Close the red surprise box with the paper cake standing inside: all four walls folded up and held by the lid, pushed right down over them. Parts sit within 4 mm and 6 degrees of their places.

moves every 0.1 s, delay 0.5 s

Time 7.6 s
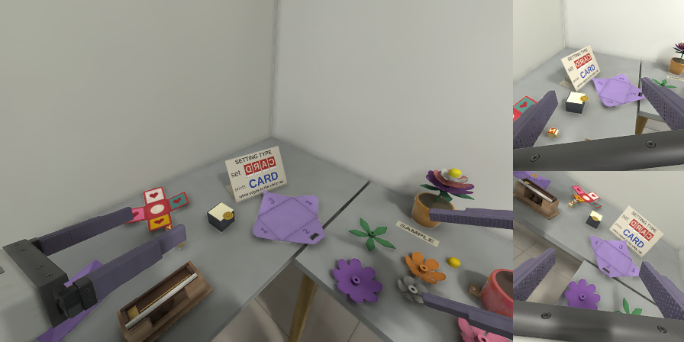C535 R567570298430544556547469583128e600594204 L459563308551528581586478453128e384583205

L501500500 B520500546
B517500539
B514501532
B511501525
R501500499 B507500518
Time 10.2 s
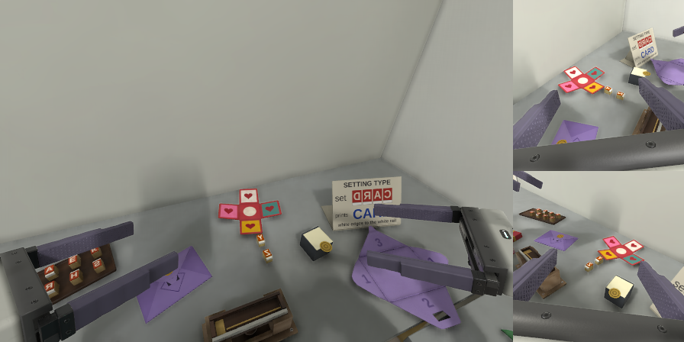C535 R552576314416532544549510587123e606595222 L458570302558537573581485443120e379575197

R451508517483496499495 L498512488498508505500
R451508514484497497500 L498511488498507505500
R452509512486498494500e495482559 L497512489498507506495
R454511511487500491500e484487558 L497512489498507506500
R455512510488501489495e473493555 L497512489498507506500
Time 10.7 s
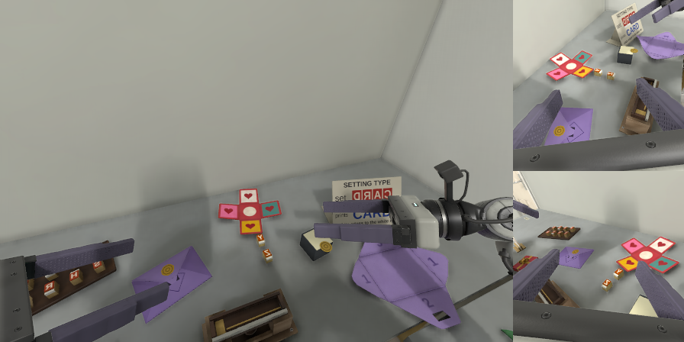C535 R530580326410532528540540583116e614592244 L457576295563546562573491432113e376570194

R459513509490502488500e465498549 L498512488497507505500
R463514509491504486500 L497511488497508505495
R470515510493506485500 L497511488498508506500
R476515511496507485496 L497512489498507506500
R482516512498508486500 L497512488498507506500
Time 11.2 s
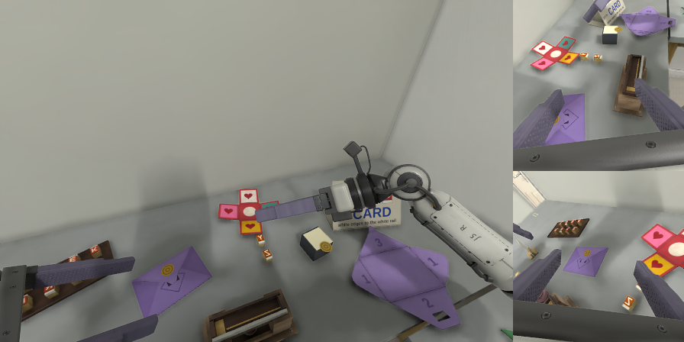C535 R504586333412546512540559570111e613583276 L456583289566555551564496423108e375567192

R486516514499509486500 L497512488498507505495
R491514517501510486500 L497512488498507505500
R496513519503511486496 L497512488498508506500
R501512521505512487500 L497511489498508506500
R504510522506512489500 L497511489498507506495
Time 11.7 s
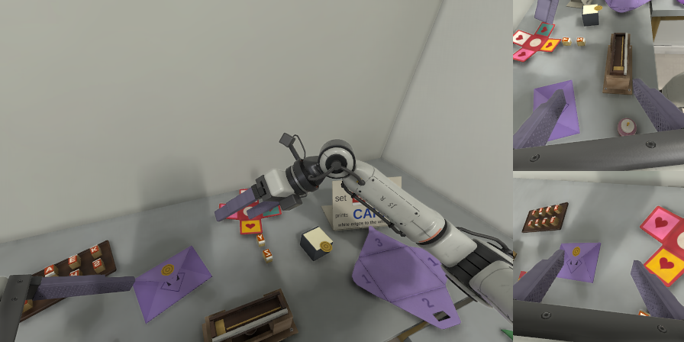C535 R486594338428569510561556557102e593582299 L455589283566564540552499415103e375566193

R507508524506512489500 L497512489497506505500
R509506525507512490497 L499513490498506505500
R512503526509513491500 L501513492499505504500
R515500527510513492500 L504513493499504503500
R517497528510512492500 L505514495499503502500
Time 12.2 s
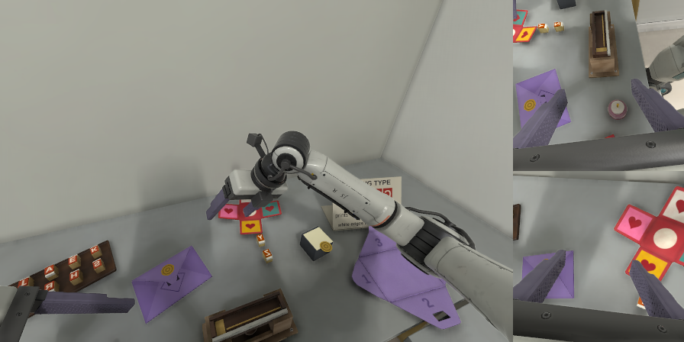C535 R482602348452584524583535543098e577578308 L453596276563572528540500408098e375566194

R518498528510511493497 L507515496
R516501526509510494500e499488506 L508515498
R512506523508509495500e499486507 L509513498
R507512520505506496500e497494504 L507509499500500501500
R502518515502503498500e496502500 L505507499
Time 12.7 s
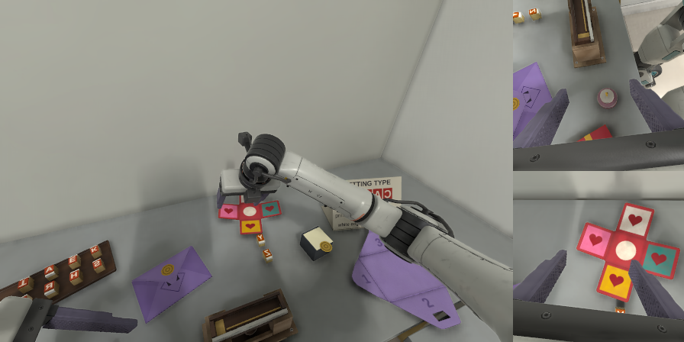C535 R487604362476586546596514525095e570575311 L453603271560578519530500405093e375568196

R500516509 L503504500
R498511504501500500500 L502502500
hold
hold
hold
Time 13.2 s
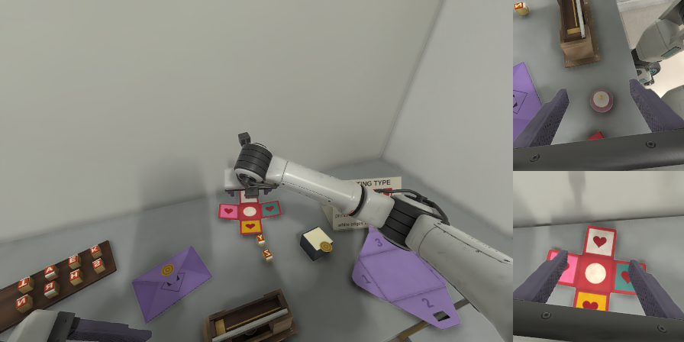C535 R494607376494579560600500509092e569571314 L457610270559579518529500404093e377572196

hold
R500502506 L500503500
R499505514 L500507500
R498508523 L500513500
R497511530 L500517500500500500460
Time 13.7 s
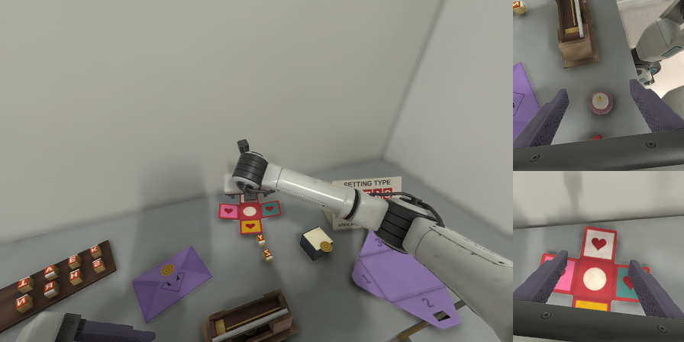C535 R494612378495579562600500508092e568572313 L458611270559579518529500404093e377573197

R497512532e487490506 L500517501500500500460
R497513529500500500482e488489505 L500516500500500500460
R498515519e491496502 L500515500
R499518508 L500513500500500500470
R500516503 L500509500
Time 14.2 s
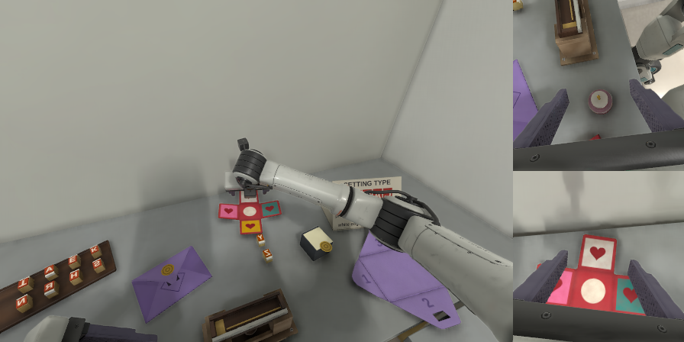C535 R494614386495579561600500508092e565572314 L458615270559579518529500404093e378574196

R500511501 L500505500
R500505500
hold
R500500500
hold
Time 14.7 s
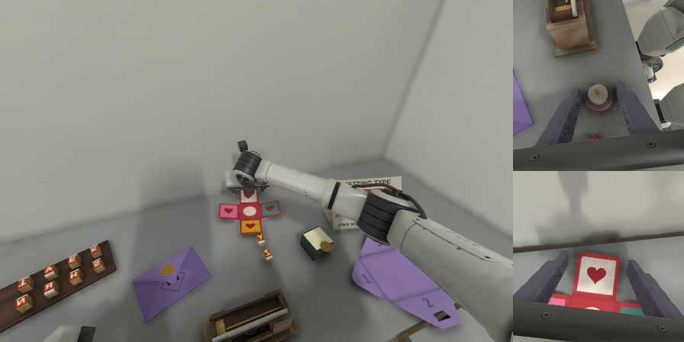C535 R493623396495579561600500508078e560569315 L458623270559579518529500404048e379576194

hold
hold
R500500500500500500497 L500500500500500500497
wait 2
R500500500500500500496
L500500500500500500497
R500500500500500500497
L500500500500500500497
R500500500500500500497
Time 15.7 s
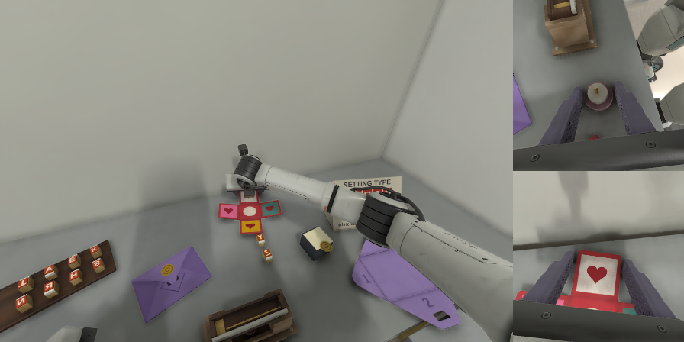C535 R492625396495579561600500508074e559570315 L458624270559579518529500404045e379576194

hold
hold
R498500499500500500496 L500498501
R495500498500500500509 L500494502
R488500495500501500500 L501485504
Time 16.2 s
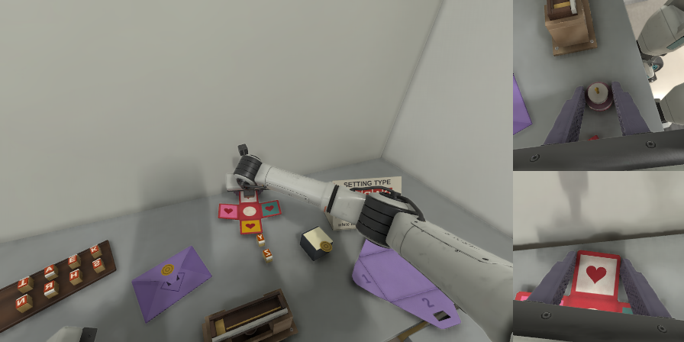C535 R492625396495579561600500508067e559570315 L458624270559579518529500404040e379576194

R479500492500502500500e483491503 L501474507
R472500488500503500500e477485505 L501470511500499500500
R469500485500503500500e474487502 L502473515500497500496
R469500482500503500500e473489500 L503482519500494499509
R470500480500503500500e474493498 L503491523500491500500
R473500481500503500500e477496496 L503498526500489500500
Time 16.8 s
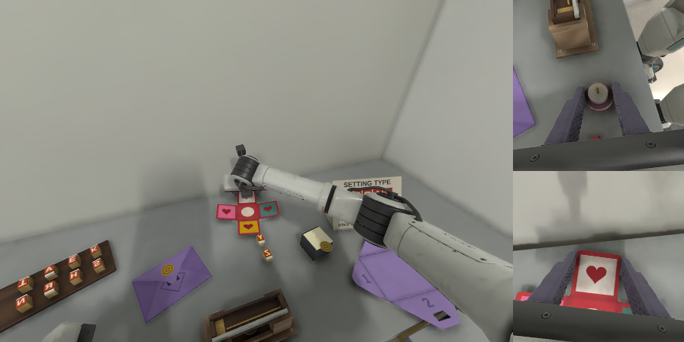C535 R490625395496579561600500507067e557570315 L458621271559579518529500404040e379576195

R479500483e481494498 L503500527500488500500
R486499488500501500513e488492499 L503500527501488500500
R493500494 L503500527501489500500
L503500527500489500500
L503500527500488500500
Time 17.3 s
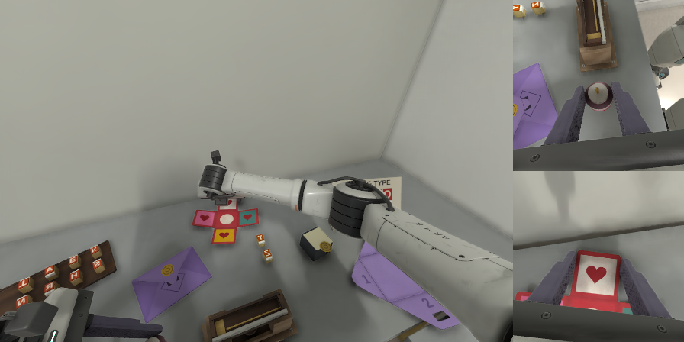C535 R474625387499579562600500502067e543564316 L459610280557579522537500407040e380577205

L503500527501488500500
R500499499 L503500527501489500500
R500494499 L502500527500489500500
R500486500 L502501526500488500500
R502478500499500502497 L502500526500488500500
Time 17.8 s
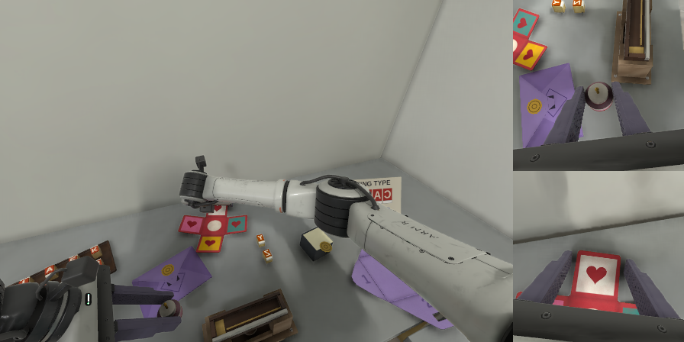C535 R467625382501578562600499499080e537562315 L461610295551579534556500417040e385582215

R505474498497500504500 L502500526500489500500
R511476496495499506500 L503500527501489501500
R516480493493497509500 L503500526501488501500
R520484490491496512497 L502500526500488500500
R522486489490496514500 L502500526500489500500
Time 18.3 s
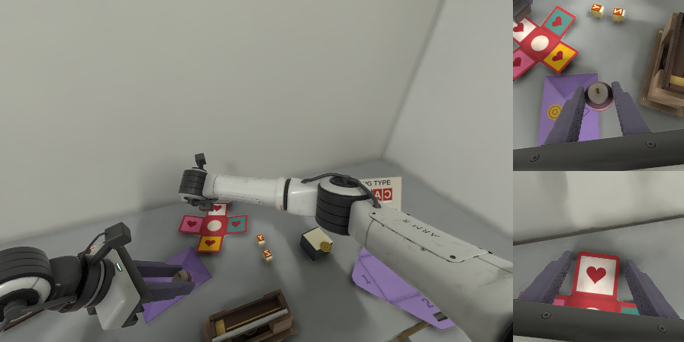C535 R467622381500579562600500500080e537561315 L462610309543579544573500431040e391586225

R522486489489497514497 L502500526500489500500
R522485489489497514500 L502500526501488500500
R522486489490496514497 L502500526501488500500
R523485489490496513500 L502500526500489500500
R523485489489496513497 L502500525500489500500
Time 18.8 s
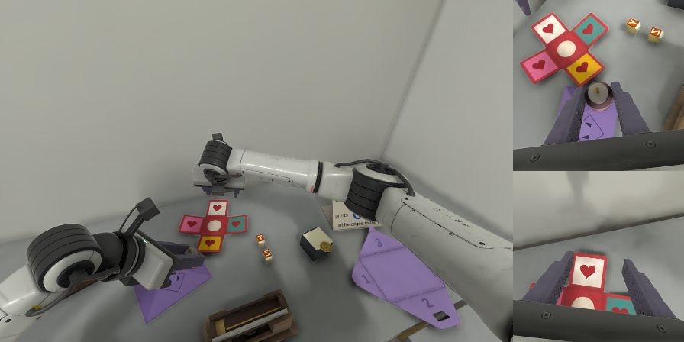C535 R474610378487584553599514503074e554558319 L464610324532579553586500449040e399588236

R522484489489496514500 L502500525501489500500
R522484489490496514497 L502500525501489501500
R521483490491497513500 L503500525500489500500
R517486492492497510497 L503503525500490500500e514489518
R512492494494498507500 L502508523500492500500e507486516
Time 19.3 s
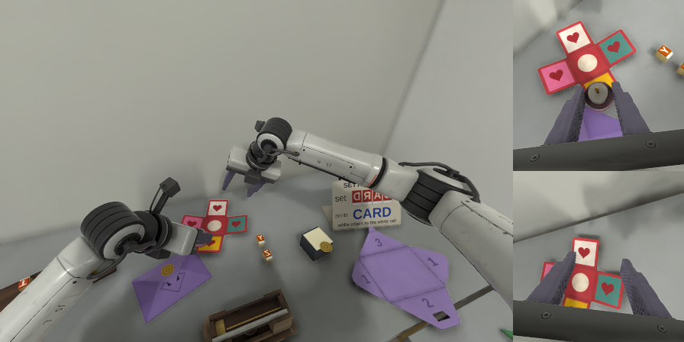C535 R486602372461585535592540504068e579558316 L465610338520579558595500468040e408588246

R506496496496499504497 L501513521501495500500e504488512
R502498498 L503518518501498500500e502490509
R500500500500500500497 L502517513e502493506
L501511508e502497503
R500500500500500500497 L501505504500500499500
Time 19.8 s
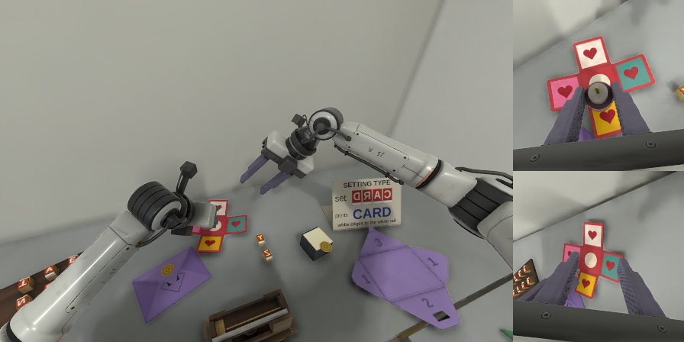C535 R497593367440578518579561501059e595558310 L466611352507579561599500488040e418584256

hold
R500500500500500500497
L500500499
R500500500500500500497
hold
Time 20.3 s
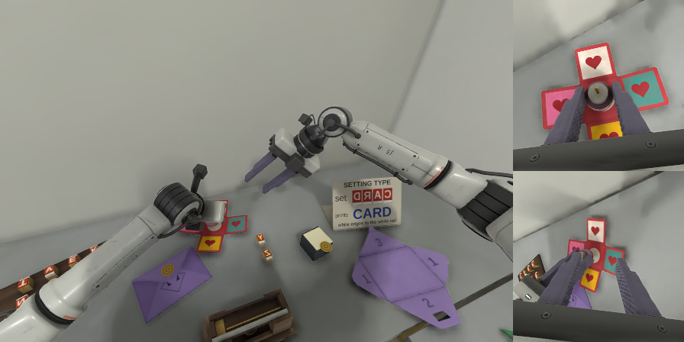C535 R499592366437576515577564499053e597558308 L467618361504579562600500493040e420579260

R500500500500500500497
hold
R500500500500500500497
hold
R500500500500500500497
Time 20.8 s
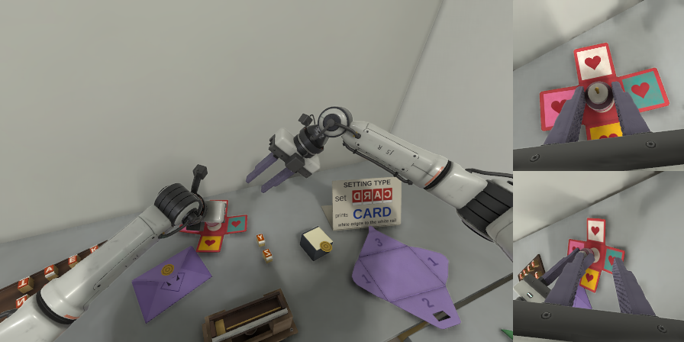C535 R499592366437576515577564499044e597558308 L467619361504579561600500493040e420579260

hold
R500500500500500500497
hold
R500500500500500500497
hold
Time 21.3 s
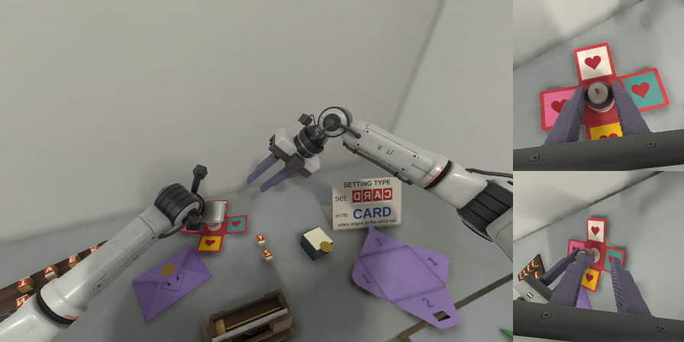C535 R499592366436576515577564499038e597558308 L467619361504579561600500493040e420579260

R500500500500500500497
hold
R500500500500500500497
hold
R500500500500500500497
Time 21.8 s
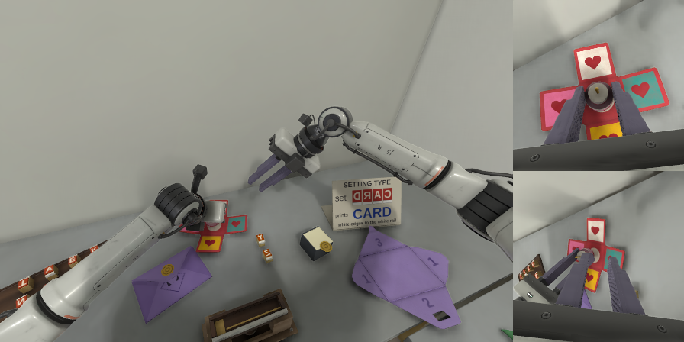C535 R499592366436576515577564499029e597558308 L467619361504579561600500493040e420579260

hold
R500500500500500500497 L500501500
L501505501
R500500500500500500497 L501509501
L501511501
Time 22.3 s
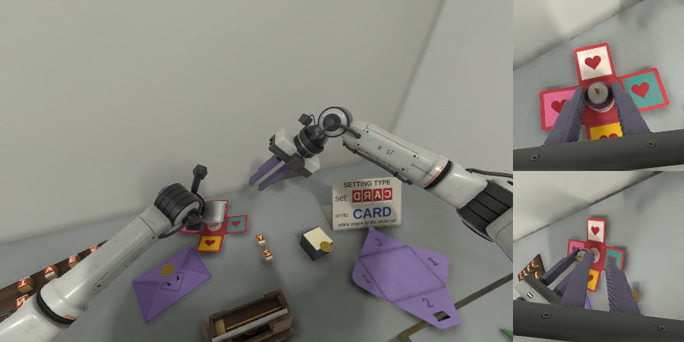C535 R499592366436576515577564499023e597558308 L467619361504579561600500493040e420579260

L501510501
L501507500
L500504500500500500521
hold
hold
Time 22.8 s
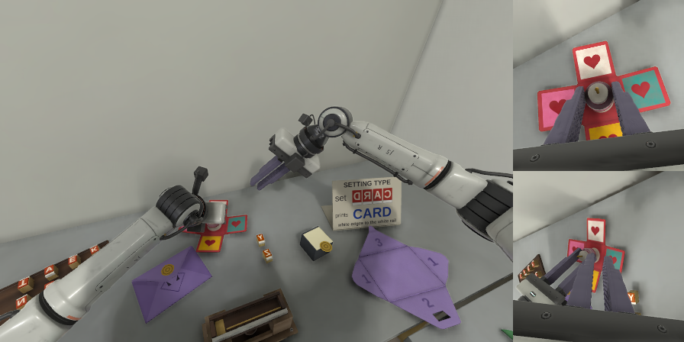C535 R499592366437576515577564499014e597558308 L467621361504579561600500493040e420580260

hold
hold
hold
L500497500
L499491500500500500524
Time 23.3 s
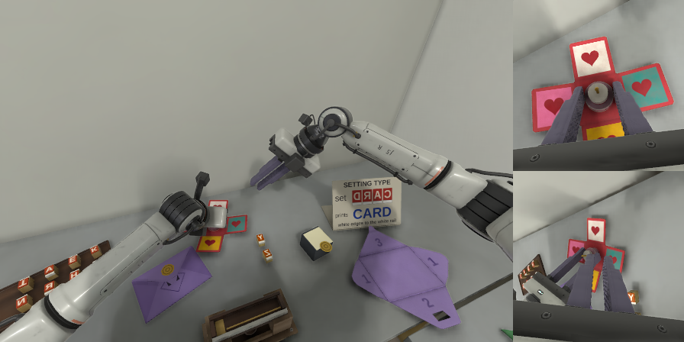C535 R499592366436576515577564499014e597558308 L468624362505579561600500493055e421581260

L498481500
R500502500 L496473500500500500540
R498508500499499500500 L494472499500499499540
R497517500498498500500 L491476497500498499540
R494529500497497500500 L487485495500497497528
R493539501496496500500 L484495493500497496526
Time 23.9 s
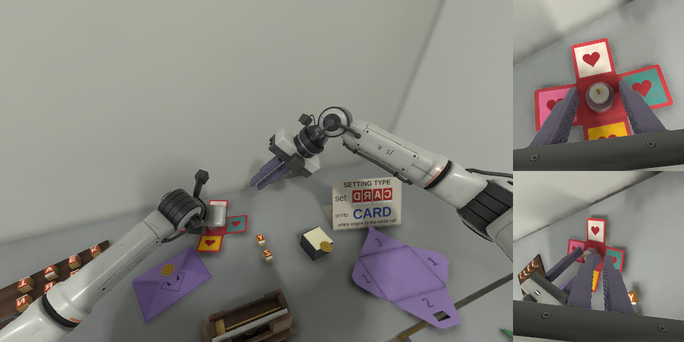C535 R499592366436576515577564499014e597558308 L467622362504579561600500493061e420580260

R493541501496496500500 L484504492499497496500
R494538501496496500500 L487509494499497497500
R495532501497497500500 L490513496500498498500
R496527500498498500500 L493515497500499498500
R498518500 L495511498
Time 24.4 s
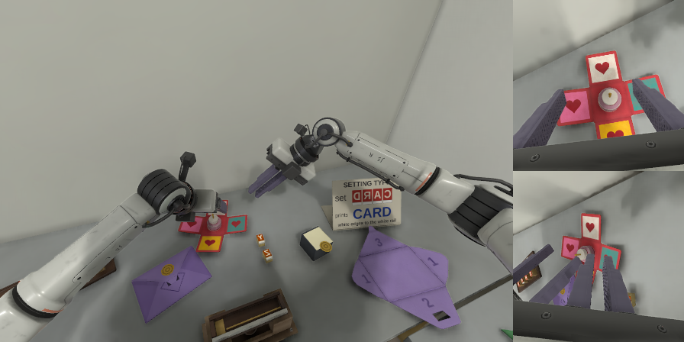C535 R497601366436576509577564500014e595561309 L462610360505578562600496496101e416576261

R499510501 L498506499
R500503501500500500500 L499503499
R500501500
L500500500
hold
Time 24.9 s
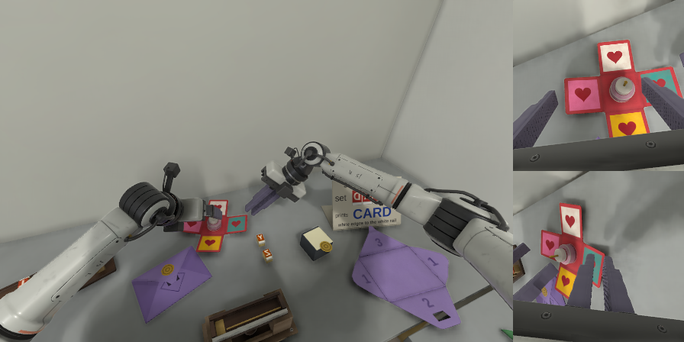C535 R495619366436576501576564500014e588568309 L456615357507579561600491500127e411580255

hold
R499501500 L501503500
R497504500 L502507500
R495507499 L502512500
R495507499 L502514500
R495506500 L503511500
R494504500 L504507500
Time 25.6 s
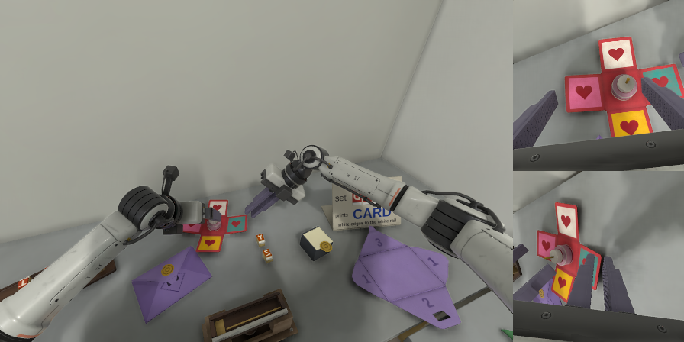C535 R494621366436576501576564500014e587569309 L456617357507579561600491500127e411581254

R495503500 L503503500
R496501500 L502501500
hold
R499500500 L501500500
R500500500500500500495
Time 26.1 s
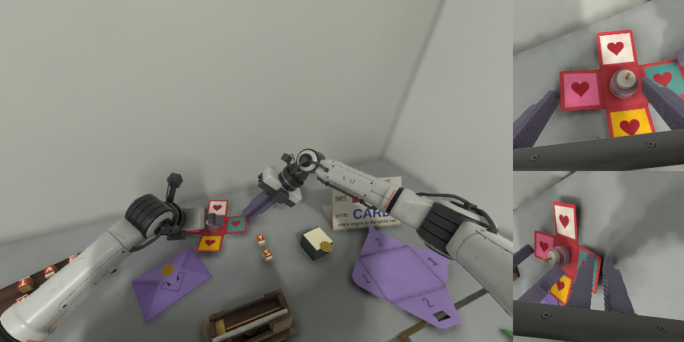C535 R492624366436576501576564500014e585571309 L457622357507579561600491500127e412583254

hold
hold
R500500500500500500497
hold
hold
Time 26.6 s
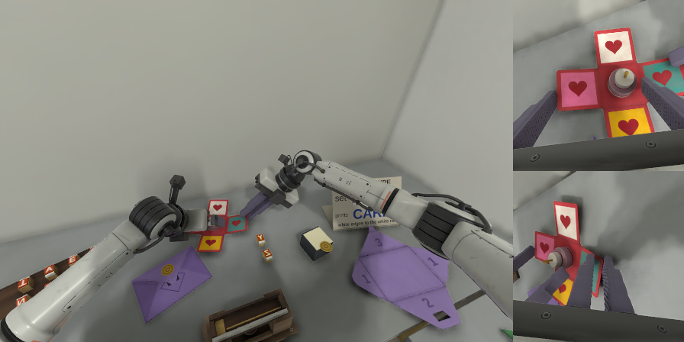C535 R490624366436576501576564500014e584571310 L458623357507579561600491500127e413583254

hold
R500501500500500498497 L501498500
R499499500500500497500 L502495500500499501500
R498497500500500495500 L505491501500500502500
R495493500500500494500 L507488501500500503500
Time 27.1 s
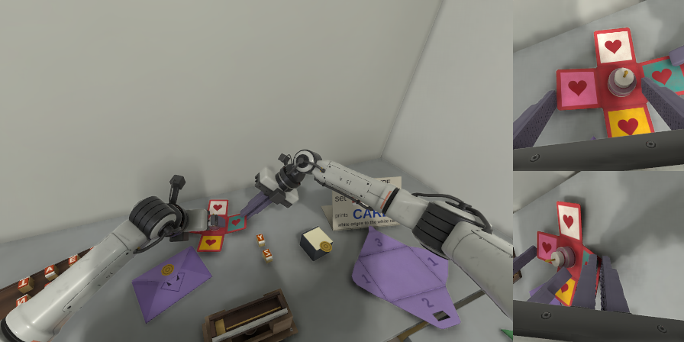C535 R490624366435576501576565501007e584571310 L458623357507579561600491500127e413583254

R493492500500500492500 L510486500
R492492500499500490500 L512485500500500499500
R490493500499500488500 L513485500500500496500
R489494500500501487497 L513487500500500495500
R489495499500501484500 L513490500499501496500
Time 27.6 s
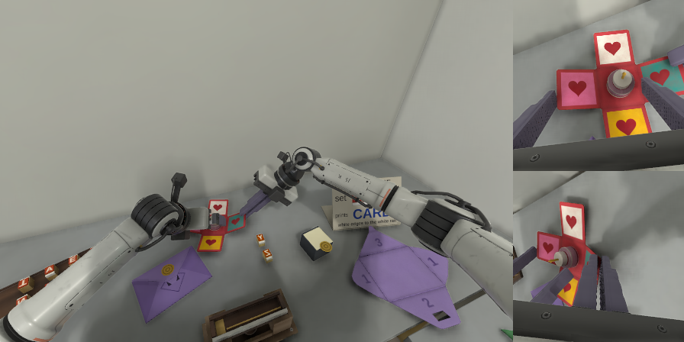C535 R489621366436577501577564501005e583570311 L459621357505579562600493501128e413582255

R490496500500500483500 L512494501499501497500
R492497500500500485500 L507501504497500500500
R495498500500500489500 L504509506495500504500
L502515508494501506500
R500500500500500501500 L498520509493501506500
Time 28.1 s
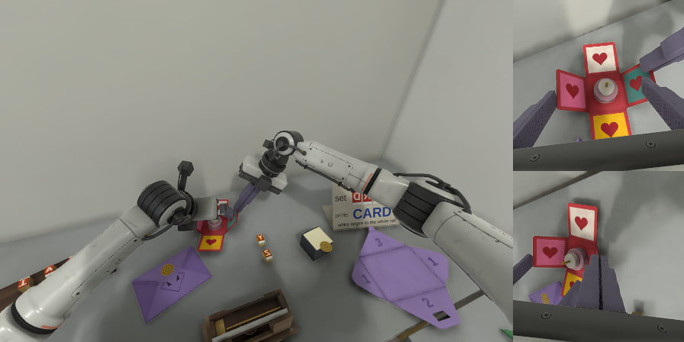C535 R484616366450586501586550500001e574563316 L465613357507578562600490501127e416580258

R501501500500500504500 L496521510493500505500
R501501500500500506500 L497521509494500504500
R501500500500500505500 L498516507496500502500
R500500500500500503510 L499510505497500501500
L499505502
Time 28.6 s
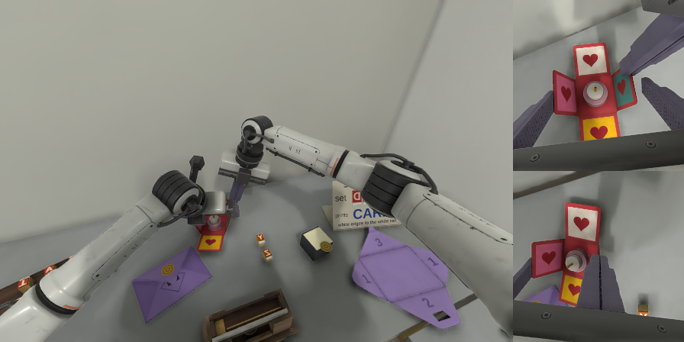C535 R481614366471596501596529500000e560556320 L469615359505583556600493500127e422577263

R500500500500500501500
hold
R501499500
R502496500 L500500501
R504492500 L500501501
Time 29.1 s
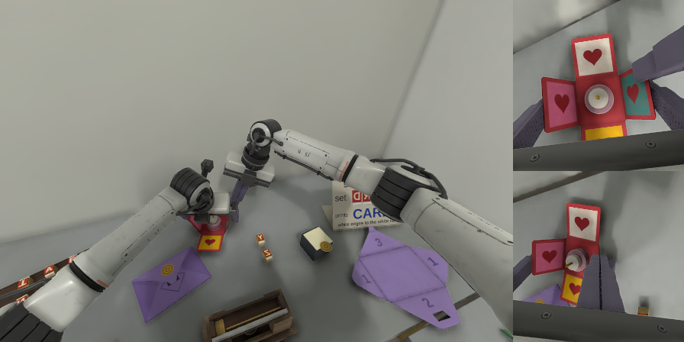C535 R481614366463593501593537500000e565558319 L468624363500588547600499501127e429573267

R509488500500499500500 L500502500
R515486499501498500509 L500503500
R522489500503496501500 L500503500
R526496499505493502519 L501502500500500501494
R521502499506490502500
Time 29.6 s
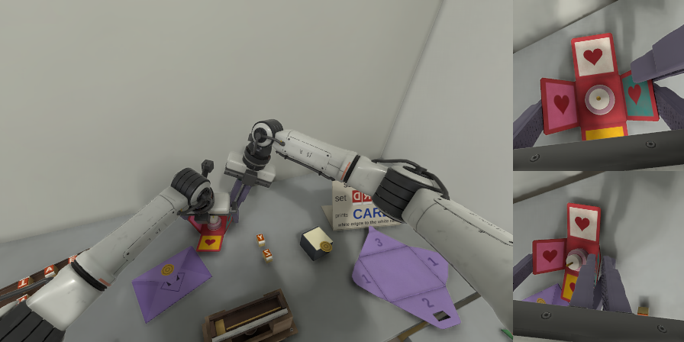C535 R482614366462593501593538500010e566558319 L467625364500588547600500501127e429573267

R512504499507488502522 L500501500500500500500
R505505498508487503500
R503505498509486503510
R503506498509485503500 L500501500500500500494
R503506499509485503512
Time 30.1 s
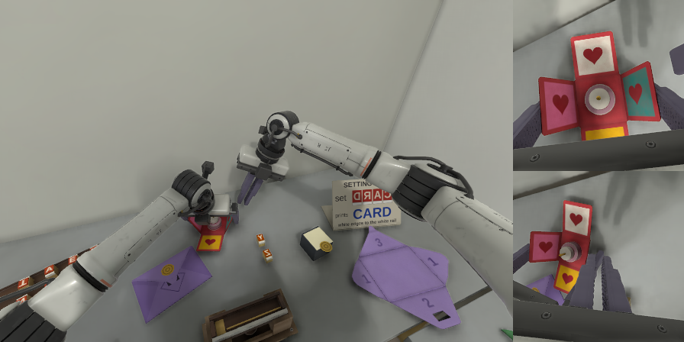C535 R491608366461592503592539508018e576557318 L467626364500588547600500501127e430574267

R502506498509486503500 L500501500500500500494
R500506499509486504509
R497506498509485504500 L500501500500500500494
R495506498509485503509
R493506497509486503500 L500501500500500500494
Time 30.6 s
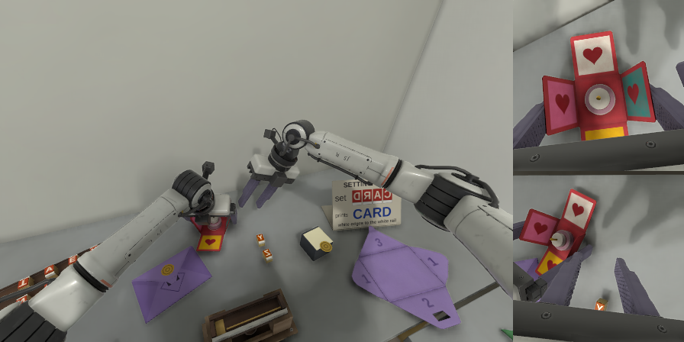C535 R495611365455589506584540537050e584560314 L467626364500588547600500501115e430574267

R492506497509486503508
R492506498510486503500 L500501500500500500494
R490507495509485503510
R492507497509485503500 L500501501499500500494
R489508494509485503510 L501501501
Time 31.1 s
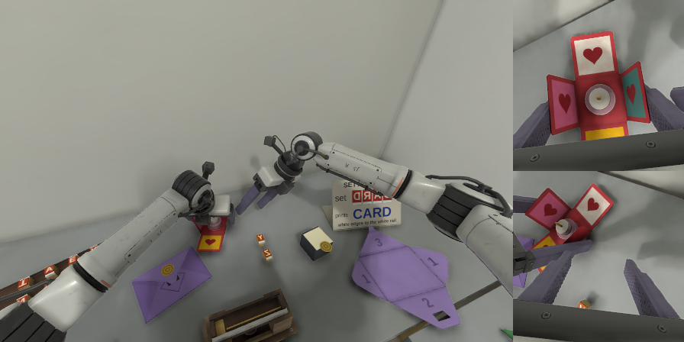C535 R494614364447585508567536565080e588563312 L467626364500588547600500501103e430574267

R492505498510486503500 L500501500500499500494
R493505498509485503509
R493505498509485504500 L500501500500500500494
R493506497510486503509
R494506497510486503500 L500501500499500500497
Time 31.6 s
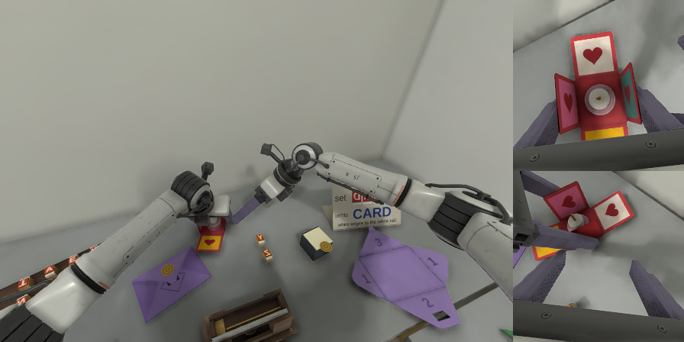C535 R490617362440580507544526586098e589566310 L467626364500588547600500500085e429574267

R493505498509486503503
R495505498506489503500
R497503498504493502500
R499501499
R499500500501499500500
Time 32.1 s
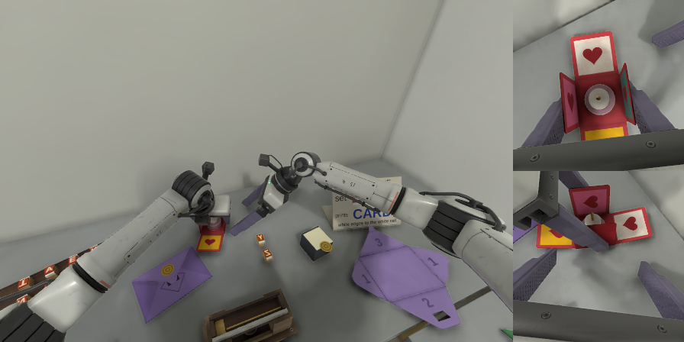C535 R486620361434575504517511598125e587570309 L467626364500588547600500500073e429574267

hold
hold
L500498500
R499501501 L500495500
R496502501 L500488501
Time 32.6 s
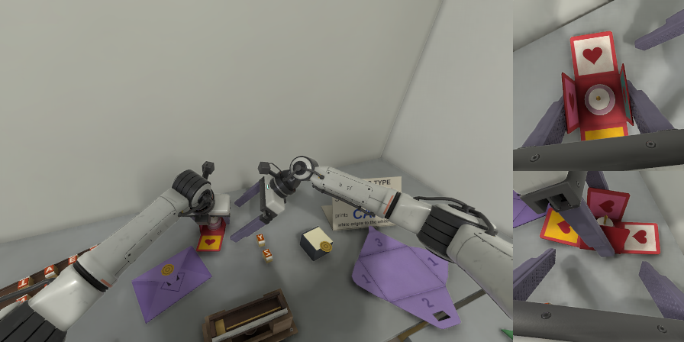C535 R484622360430572500500500600128e586572309 L467626364500588547600500501072e430574267

R492504501 L500483501
R487505501 L500482500
R485505501 L500484500
R484504500 L500490500
R485502500 L500497500
